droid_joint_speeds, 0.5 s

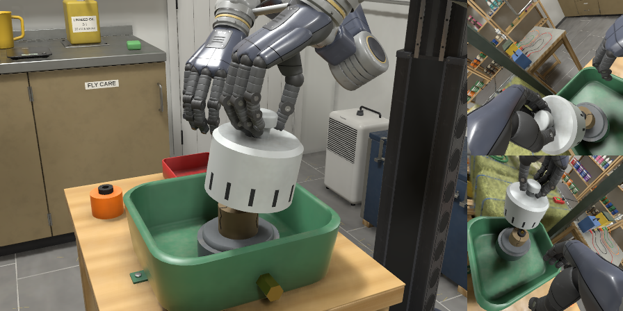R joints -50 50 53 93 -26 -87 -28, 558 -65 188, -1 0 -100, 96 28 -1, 70, tips 15 5 124, 21 89 125, 4 90 125, -12 90 122, -27 89 109. L joints 22 72 -58 65 60 -72 -3, 655 96 240, 1 0 -100, -83 56 0, 23, tips 15 -28 124, 21 -66 125, 3 -67 125, -12 -62 122, -28 -64 110. Torso joints 640. Base. Camera 1094 458 415, -68 -64 -36, -68 73 0

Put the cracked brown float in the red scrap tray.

[0.12, 0.31, -0.15, -0.89, -0.18, 0.47, 0.33, 0.27, 0.000, 0.000, 0.000, 0.000, 0.000, 0.000, 0.000, 0.000, 0.000, 0.000, 0.000, 0.000, 0.000, 0.000, 0.000, 0.26, 0.05, 0.12, -0.31, 0.12, 0.02, -0.37, 0.92, 0.000, 0.000, 0.000, 0.000, 0.000, 0.000, 0.000, 0.000, 0.000, 0.000, 0.000, 0.000, 0.000, 0.000, 0.000, 0.002, 0.000, 0.000, 0.000]
